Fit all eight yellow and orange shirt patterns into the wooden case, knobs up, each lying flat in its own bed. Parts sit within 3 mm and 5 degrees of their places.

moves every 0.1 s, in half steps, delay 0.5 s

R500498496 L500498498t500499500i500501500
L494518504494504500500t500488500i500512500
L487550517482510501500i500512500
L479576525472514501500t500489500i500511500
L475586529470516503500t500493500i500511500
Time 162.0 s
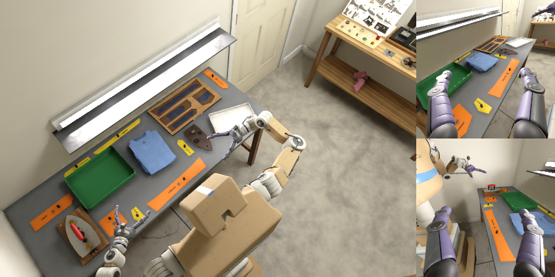C559 R510836441418517446446504584126t500426646i500574647e604818432 L410842359512527595599508485126t500575646i500426647e417851249

R502496498 L473592529468518504500t500494500i500511500
L475590529468518506500t500495500i500511500
L477590529468516508500t500494500i500511500
L479594527470514507500t500493500i500511500e464484574
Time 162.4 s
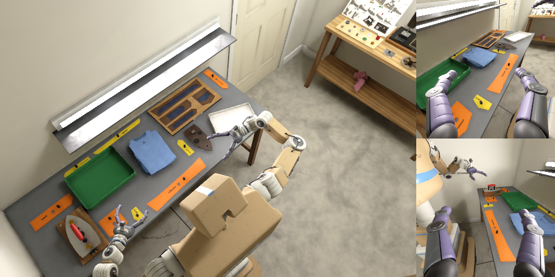C559 R510836441418517446446504584126t500426646i500574647e604819432 L408852363518537591597506478108t500563646i500438647e411849253

L481598523474512507500t500492500i500511500
L485600517478510507500t500492500i500511500
L492590510486508505500t500492500i500512500
L496574504492504502500t500492500i500512500
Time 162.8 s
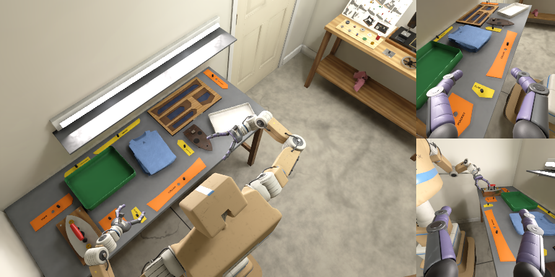C559 R510836441418517446446504584126t500426646i500574647e604818432 L402873369528557577593503464088t500555646i500451647e401846267

L498546500t500492500i500505500
L500518498t500489500i500506500
Lt500488500
Lt500498499i500506499
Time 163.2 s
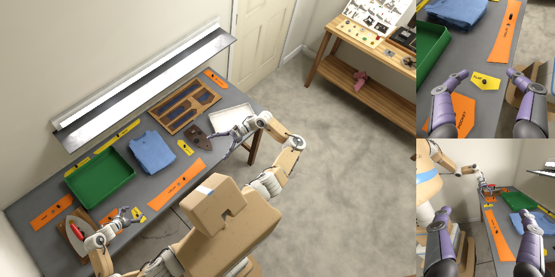C559 R510836441418517446446504584126t500426646i500574647e604818432 L399895374532570564590500456065t500545646i500463647e398846280

Lt500491497i500517495
Lt500495499i500505499
Lt500489498i500510497
L502494496t500501501i500494502
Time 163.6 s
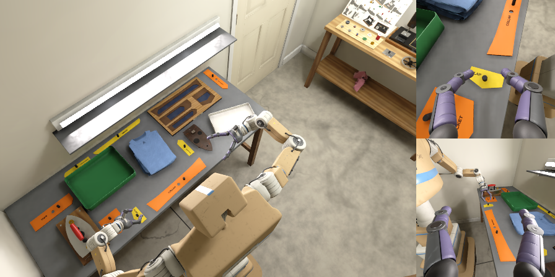C559 R510836441418517446446504584126t500426646i500574647e604818432 L399901374532571563590500455045t500533647i500471647e399848281

Lt500502501i500492502
hold
hold
hold
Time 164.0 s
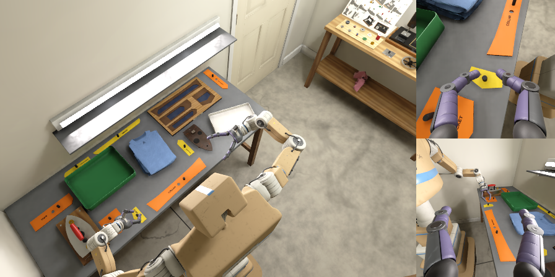C559 R510836441418517446446504584126t500426646i500574647e604818432 L399901374531571563590500456027t500526645i500481645e399848281

L498520500t500496500i500505500
L496544502i500505500
L498548500t500496500i500505500
L498540498t500496500i500505500
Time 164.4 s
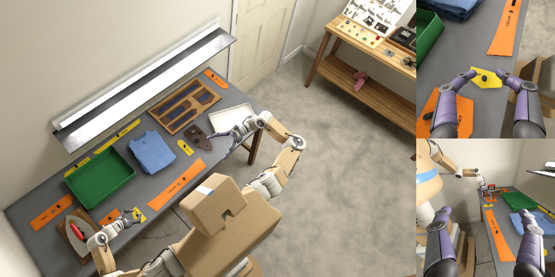C559 R510836441418517446446504584126t500426646i500574647e604818432 L399901374531571563590500456036t500527646i500474647e399848281

L500528498t500496500i500505500
L500520498t500496500i500505500
Lt500496500i500505500
L502502498t500496500i500505500
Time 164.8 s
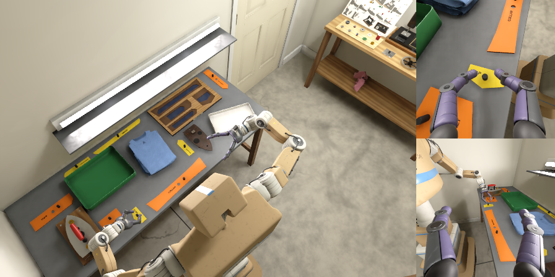C559 R510836441418517446446504584126t500426646i500574647e604818432 L398908374532571563590500456028t500524646i500478647e401849283

L502498498t500496500i500505500
Lt500496501i500505500
Lt500496501i500505500
Lt500497498i500507497
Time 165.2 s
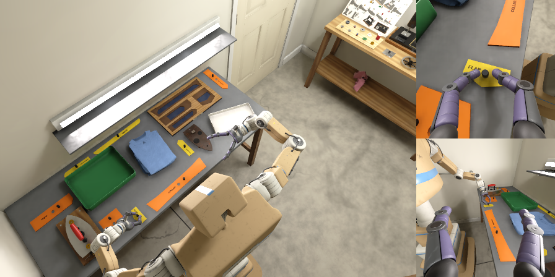C559 R510836441418517446446504584126t500426646i500574647e604818432 L398913374531571563590500456018t500519646i500484647e402851284

Lt500488494i500519490
Lt500480489i500530482
L500494498500498500500t500478488i500531481
L498476498500494500500t500478489i500531482
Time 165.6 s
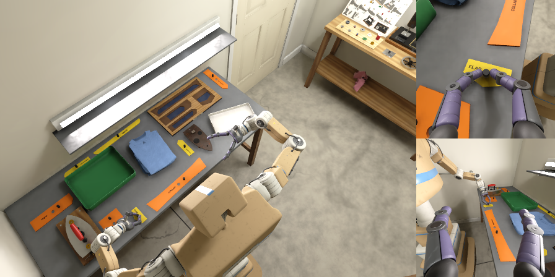C559 R510836441418517446446504584126t500426646i500574647e604818432 L398913374531571563590500456011t500515647i500487647e402851284

L494460498502488500500
L486456501502478500500
L480460501500468500500
L478470503500462500500
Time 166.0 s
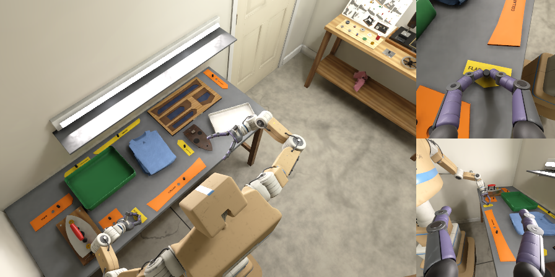C559 R510836441418517446446504584126t500426646i500574647e604818432 L398913374531571564590500456007t500514645i500490646e402851284

L478478503502460500500
L478482503502462500500
L478484503502462500500
L478484505500462500500
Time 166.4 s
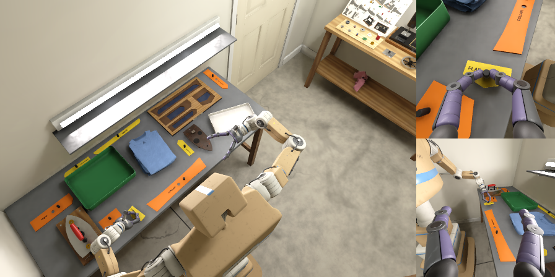C559 R510836441418517446446504584126t500426646i500574647e604818432 L395905375521571568596500471007t500514645i500490646e403851278

L478484505500462500500
L478484503500462502500
L478486503502462502500
L478484503502460500500
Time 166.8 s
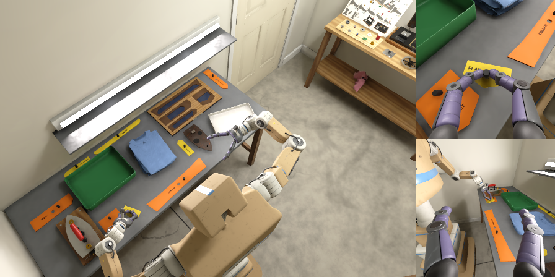C559 R510836441418517446446504584126t500426646i500574647e604818432 L390901376501570571600500499007t500514645i500490646e407854274

L478486505500460500500
L478484505500462500500e511512523
L478484505500462500500
L478484505500462502500
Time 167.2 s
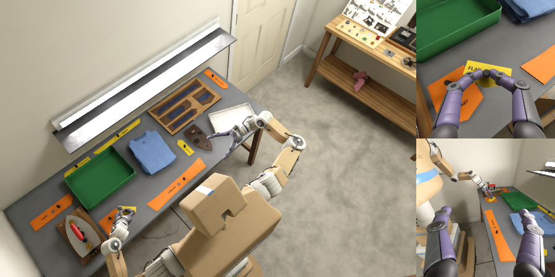C559 R510836441418517446446504584126t500426646i500574647e604818432 L384899377481570569596500527007t500514645i500490646e411858274

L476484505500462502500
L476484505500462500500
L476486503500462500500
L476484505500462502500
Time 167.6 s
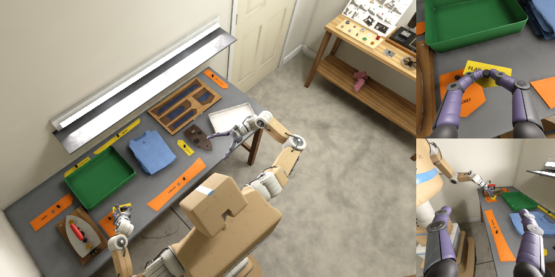C559 R510836441418517446446504584126t500426646i500574647e604818432 L379896378463570560585499553007t500514645i500490646e414861279

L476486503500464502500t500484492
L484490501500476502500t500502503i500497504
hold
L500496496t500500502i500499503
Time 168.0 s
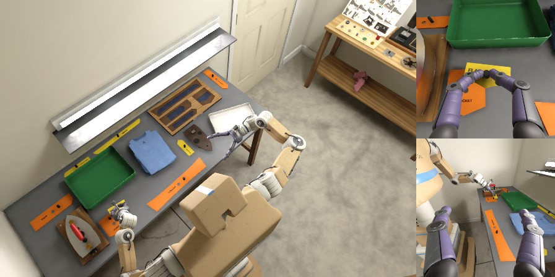C559 R510836441418517446446504584126t500426646i500574647e604818432 L373893380447571547566500575000t500508643i500497643e414861285

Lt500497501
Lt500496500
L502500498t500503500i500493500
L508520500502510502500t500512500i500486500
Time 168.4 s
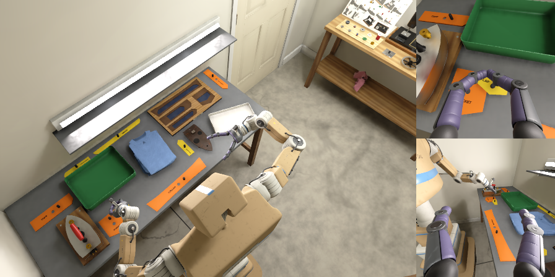C559 R510836441418517446446504584126t500426646i500574647e604818432 L370892380439570537552501585000t500510645i500495646e409857290

L514542501504520504500e505506476
L518556501506524506500t500508500i500491500e507506472
L520560501506526508500e503502476
L518558501504522506500e503502484
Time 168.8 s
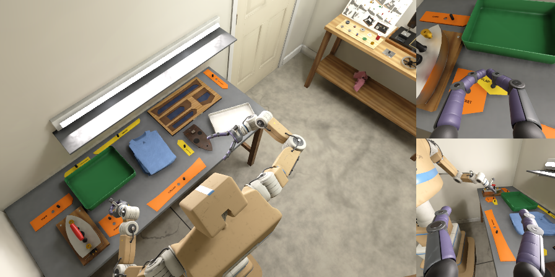C559 R510836441418517446446504584126t500426646i500574647e604818432 L370892380439570537552501585000t500509646i500493647e409857290

L512550501504516504500e506504492
L508540500504510502500e506506498
L506528498502506500500
hold
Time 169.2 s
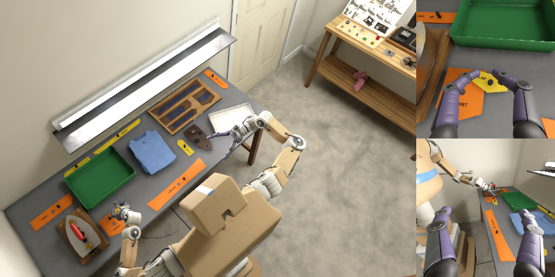C559 R510836441418517446446504584126t500426646i500574647e604818432 L374903381443566549566500575022t500520646i500481647e409858285

L500502498
hold
hold
Lt500494500i500505500
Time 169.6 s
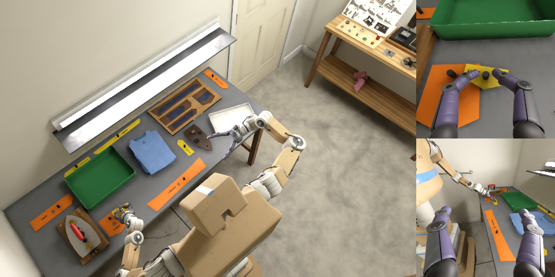C559 R510836441418517446446504584126t500426646i500574647e604818432 L376912382446564555572500570023t500520646i500481647e410859284

hold
Lt500494500i500505500
Lt500494500i500506500
Lt500494500i500506500
Lt500496498i500506498
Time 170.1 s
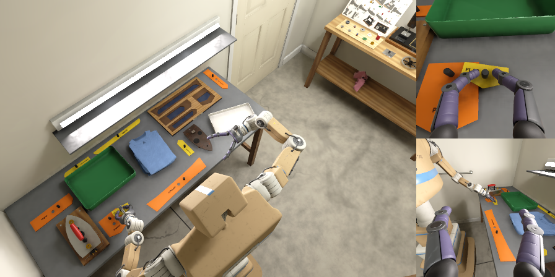C559 R510836441418517446446504584126t500426646i500574647e604818432 L376913382447564555572500569021t500519646i500481647e410859284

Lt500488494i500519491
Lt500480488i500530482
L500496498t500477487i500533480
L500484496502498498500i500533480
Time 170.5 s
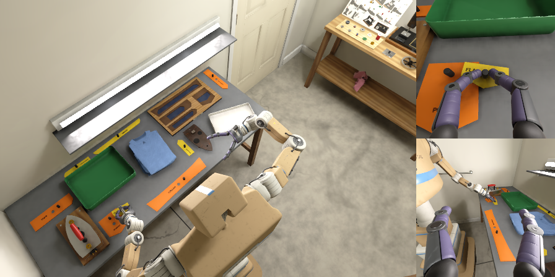C559 R510836441418517446446504584126t500426646i500574647e604818432 L376913382447564555572500569010t500513647i500486648e410859284

L496468494504498496500
L481452487506492496500
L465440478508484496500
L448440468506476496500e501500488
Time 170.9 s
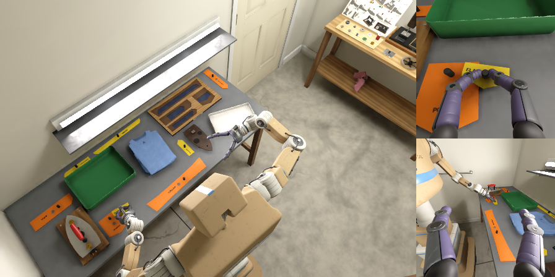C559 R510836441418517446446504584126t500426646i500574647e604818432 L376913382447564555572500569007t500511645i500487646e410859284

L440446463502472498500
L442452463500472500500e506504504
L446458467500476500500e506504508
L469476479500486500500e502502508
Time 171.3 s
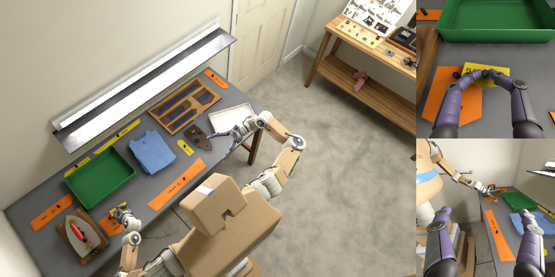C559 R510836441418517446446504584126t500426646i500574647e604818432 L372903380445564554567495574007t500511645i500487646e409857280

L488490491500494502500e498500506
Le498500504
hold
hold
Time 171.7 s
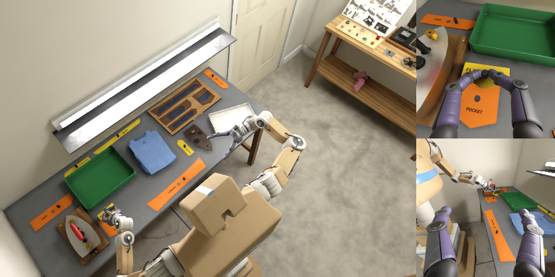C559 R510836441418517446446504584126t500426646i500574647e604818432 L359893372437564543552493585007t500511645i500487646e410858280

B501497498
B504492495
B508486490
B511480486
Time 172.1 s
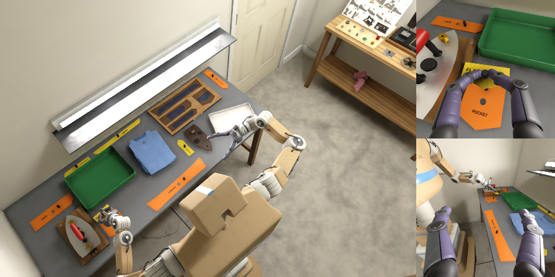C559 R510836441418517446446504584126t500426646i500574647e604818432 L358893371435564542550494587007t500511645i500487646e410858280

B513474482
L504496500 B516468478
B519463474
B522457471
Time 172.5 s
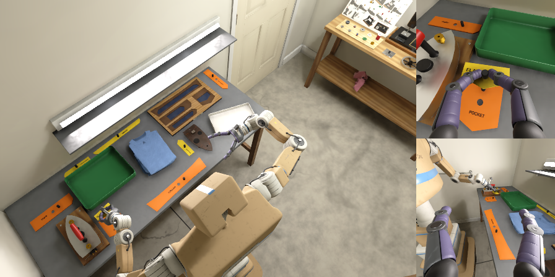C559 R513836444417517447447504585126t500426646i500574647e607818434 L360893377436564543551494586007t500511645i500487646e411858285

B524452467
B526449465
B528445462
B529441460
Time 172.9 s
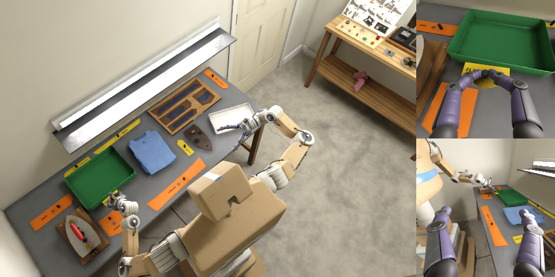C559 R527836457414517452452504588126t500426646i500574647e620818441 L369893400439564547556494582007t500511645i500487646e415858305

B529439459
B531436456
B531437456
B533433454
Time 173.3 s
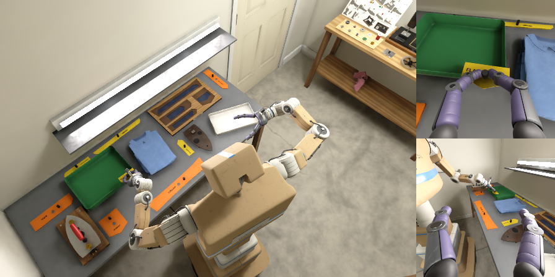C559 R551836477409517462462504592126t500426646i500574647e643818451 L389893437444564553565494576007t500511645i500487646e424858338

B532435456
B532435456
B531436456
B531436457
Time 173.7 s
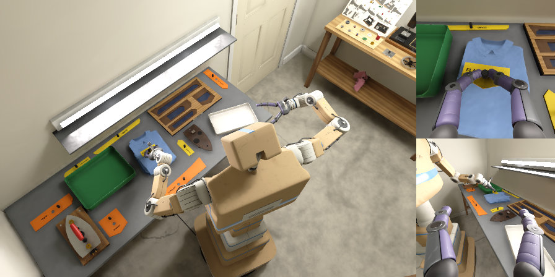C559 R584836498405517474474504597126t500426646i500574647e671818460 L418893479451564560574494567007t500511645i500487646e440858376

B530438458
B529441459
B527446463
B526448465
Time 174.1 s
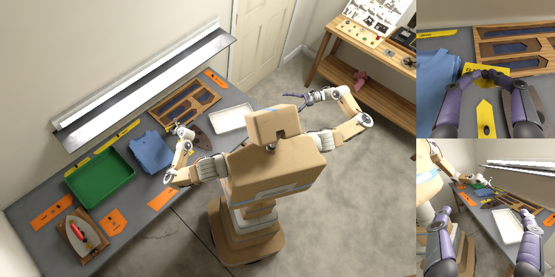C559 R621836515402517487487504599126t500426646i500574647e702818466 L453893518459564566582494557007t500511645i500487646e461858413

B523454468
B521458471
B519463475
B516468478
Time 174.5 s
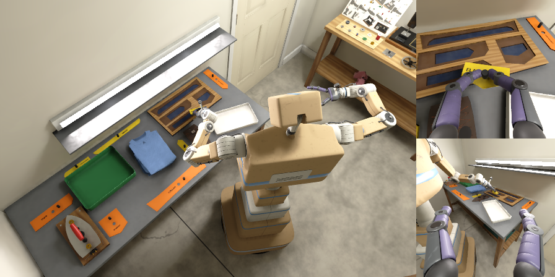C559 R656836526401517499499504600126t500426646i500574647e730818467 L490892550468564570588494546007t500511645i500487646e485858444

B513474482
B510480486
B507486490
B504493495
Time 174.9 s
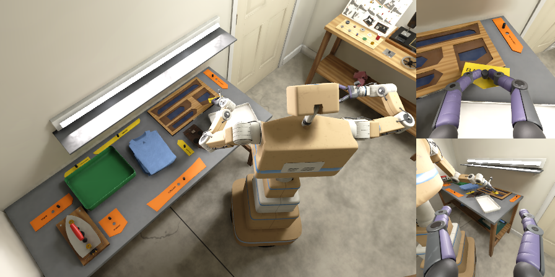C559 R682836531402517507508504600126t500426646i500574647e751818467 L519892569474564573592494538007t500511645i500487646e504858465

hold
Lt500479489i500534479
hold
hold
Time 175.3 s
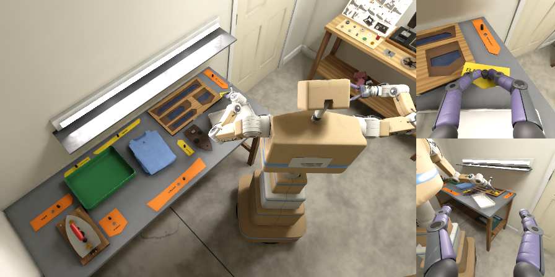C559 R695836533402517512512504599126t500426646i500574647e761818465 L534892578477564574594494534007t500511645i500487646e514858474

hold
hold
hold
L466508504500486500500
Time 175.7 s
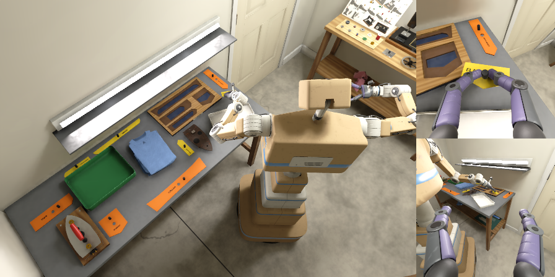C559 R695836533402517512513504599126t500426646i500574647e762818465 L534893579477564574594494534007t500511645i500487646e515858475

L434518511500474502500
L421522516498468502500
L415522518498464502500
L413522516498464502500e512488537
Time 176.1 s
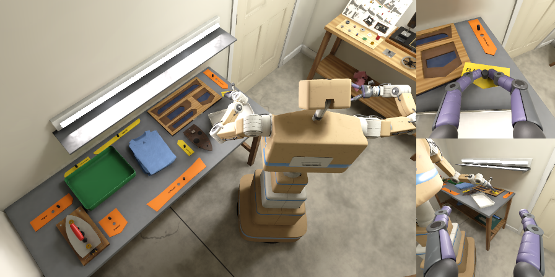C559 R696836533402517512513504599126t500426646i500574647e761818465 L534892579477564574594494534007t500511645i500487646e515858475

L413522516500464502500e520490541
L413522516500464502500e534492544
L415524516498464502500e541488552
L429520513498470502500
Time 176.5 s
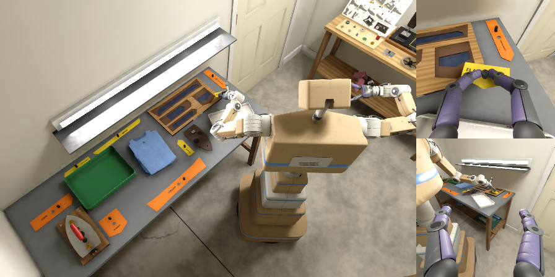C559 R696836533402517512513504599126t500426646i500574647e761818465 L518897582461564566584495554007t500511645i500487646e517857480

L442514511498476500500
L470504503500486500500
L488500499
hold
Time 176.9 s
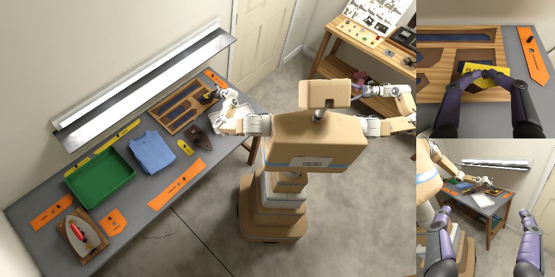C559 R696836533402517512513504599126t500426646i500574647e761818465 L499903586444564553567497574007t500511645i500487646e522855489

hold
L502508496
L504518496
L504522496
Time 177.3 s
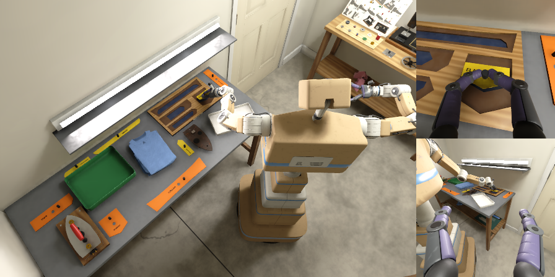C559 R696836533402517512513504599126t500426646i500574647e761818465 L491905587438564546558498581007t500511645i500487646e526852495

L500520496
L500518496
L500514498
hold
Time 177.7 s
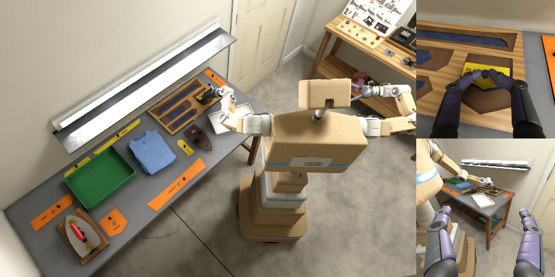C559 R696836533402517512513504599126t500426646i500574647e761818465 L492908587438564546558498581007t500511645i500487646e527852495

hold
L498498496
hold
hold
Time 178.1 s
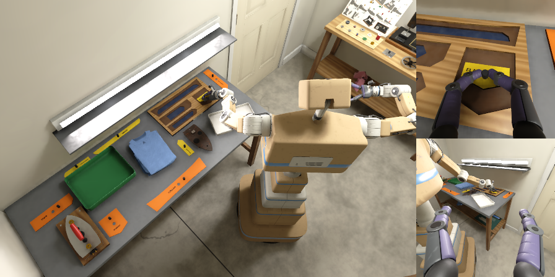C559 R696836533402517512513504599126t500426646i500574647e761818465 L492912587438564546558498581007t500511645i500487646e530853496

hold
Lt500489495i500519491
L498500498t500501500i500501500
Lt500502500i500498500
L500498496t500504500i500496500
L500496498t500510500i500490500
L498492498t500515500i500486500
L498476496t500511500i500489500
L498454492i500494500
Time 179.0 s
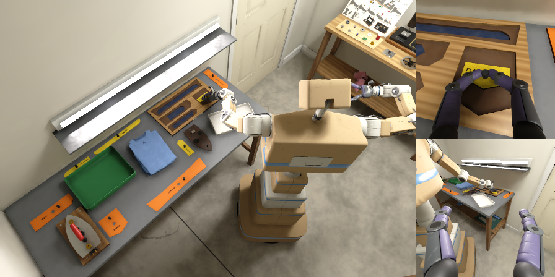C559 R696836533402517512513504599126t500426646i500574647e761818465 L492912587438564546558498581010t500513646i500486647e530852497

L493430482500498500500i500499500
L487412473500494498500
L478408459498492496500
L471410445496490496500
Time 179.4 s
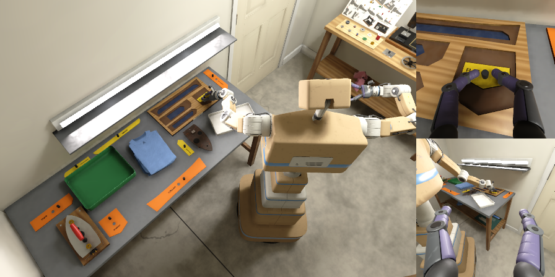C559 R696836533402517512513504599126t500426646i500574647e761818465 L492911587438564546558498581032t500525646i500476647e529853496

L467420432496488494500
L462434424496486494500
L458440416496484494500
L458450414494484492500
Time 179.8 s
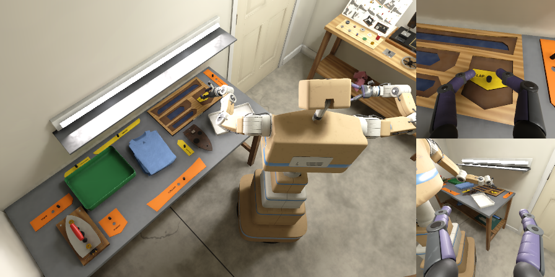C559 R696836533402517512513504599126t500426646i500574647e761818465 L490896583438565544556497583038t500528646i500473647e520853489

L456456410494482492500
L454462408496482492500
L451468406496482492500
L449474404496484494500
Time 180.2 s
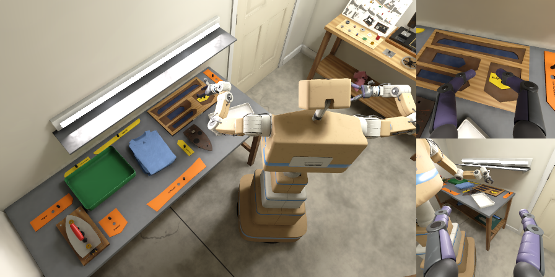C559 R696836533402517512513504599126t500426646i500574647e761818465 L483880568437568537549497587038t500528646i500473647e509851480

L445480407496488496500
L444486409496492496500
L438498411498498496500
L432510419498506500500
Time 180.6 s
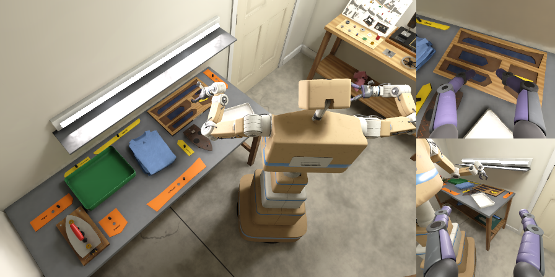C559 R696836533402517512513504599126t500426646i500574647e761818465 L474872549438573528539497592038t500528646i500473647e501848469

L429526435500516504500
L428540451502526508500
L438552469501528512500
L449562482501530512500e643524643
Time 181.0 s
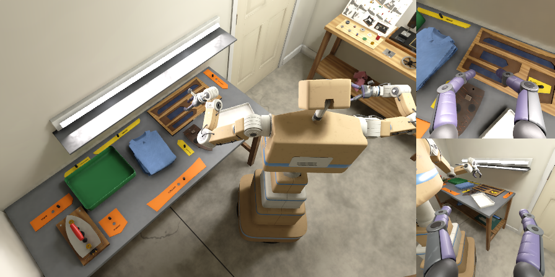C559 R695836533402517512513504599126t500426646i500574647e761818465 L463868530439576523533498594038t500528646i500473647e500851456

L455574488503528512500e603478649
L465586490505522512500e560458619
L485576485502500508500e539478556
L501558476502478504500e538504506
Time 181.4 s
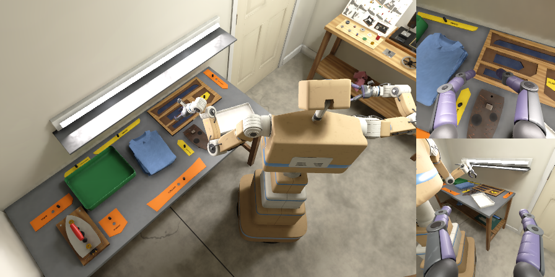C559 R695836533402517512513504599126t500426646i500574647e761818466 L448874518442574534547497588038t500528646i500473647e525867465

L511536471500466502500
L517518475498464500500
L519510475498464498500
L519506477498464498500
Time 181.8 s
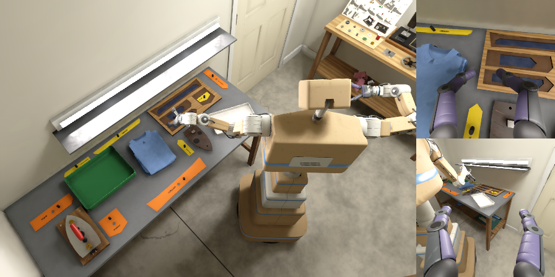C559 R695836533402517512513504599126t500426646i500574647e761818465 L440889516443569545561499579038t500528646i500473647e540861489

L519502477498462498500
L519500477498462496500
L519500479500464496500
L519500479500464496500
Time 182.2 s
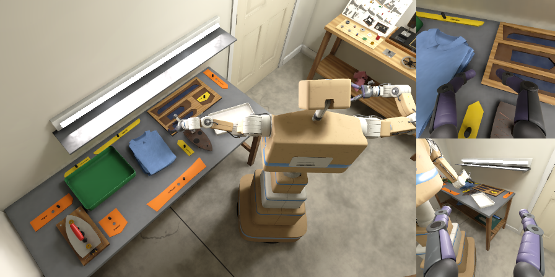C559 R696836533402517512513504599126t500426646i500574647e761818465 L442896510434568531541499591038t500528646i500473647e547864486

L519498479500462494500
L519498479500462494500
L519498479500464494500
L519498479500464496500
